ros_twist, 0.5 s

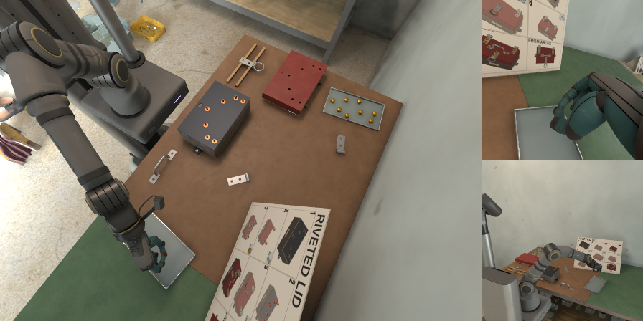R 517 -338 87, 28 7 -96, 60 -79 12, 0, tips 14 30 91, 16 45 92, 6 36 57. Base. Camera 675 -208 702, -19 29 -94, 85 52 -1

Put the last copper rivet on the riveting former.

twist: {linear: {x: -0.091, y: 0.212, z: 0.064}, angular: {x: -0.01, y: 0.00, z: 0.91}}
gripper: {position: 0.000}
thumb: {thumb_x: 0.000, thumb_y: 0.000, thumb_z: 0.000}
index: {index_x: 0.000, index_y: 0.000, index_z: 0.000}
middle: {middle_x: 0.000, middle_y: 0.002, middle_z: -0.002}
cmd_vel: {linear: {x: 0.000, y: 0.000}, angular: {z: 0.000}}
